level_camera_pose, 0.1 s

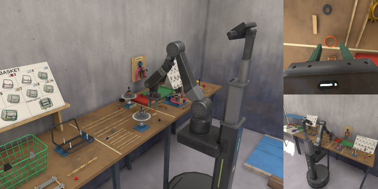R 91 769 1611, 0 100 0, -86 0 51, 52. Base. Camera 812, 0 38 93, 100 1 0
R523692653500600500414500551052 B500500500

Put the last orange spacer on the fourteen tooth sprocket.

R523693653
